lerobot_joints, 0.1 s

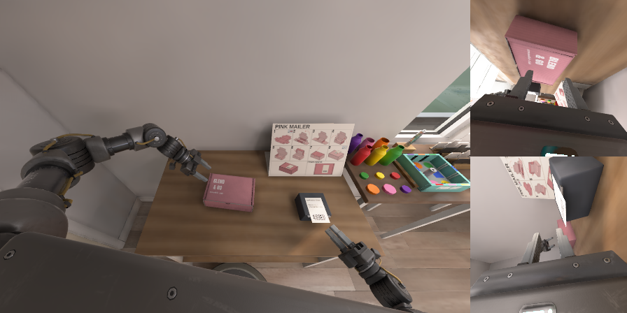R joints 6 62 -87 95 56 27 -37, 360 -327 118, 77 64 -5, -6 0 -100, 31. L joints 62 47 -82 91 -53 11 40, 517 218 150, 2 -62 -79, 100 4 0, 59. Torso joints 878. Base. Camera 126 13 770, 64 11 -76, 17 -99 0
{"right_j1.pos": 6.3, "right_j2.pos": 62.5, "right_j3.pos": -86.7, "right_j4.pos": 95.5, "right_j5.pos": 55.8, "right_j6.pos": 27.4, "right_j7.pos": -37.0, "right_grip.pos": 28, "left_j1.pos": 62.4, "left_j2.pos": 47.5, "left_j3.pos": -81.7, "left_j4.pos": 90.5, "left_j5.pos": -52.7, "left_j6.pos": 11.0, "left_j7.pos": 40.3, "left_grip.pos": 54, "t1.pos": 878.1, "forward.pos": 0.0, "left.pos": 0.0, "turn_left.pos": 0.0}

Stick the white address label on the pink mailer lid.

{"right_j1.pos": 2.6, "right_j2.pos": 57.3, "right_j3.pos": -83.3, "right_j4.pos": 84.9, "right_j5.pos": 62.0, "right_j6.pos": 30.6, "right_j7.pos": -32.9, "right_grip.pos": 28, "left_j1.pos": 62.3, "left_j2.pos": 47.4, "left_j3.pos": -81.7, "left_j4.pos": 90.5, "left_j5.pos": -52.7, "left_j6.pos": 10.9, "left_j7.pos": 40.3, "left_grip.pos": 54, "t1.pos": 878.2, "forward.pos": 0.0, "left.pos": 0.0, "turn_left.pos": 0.0}
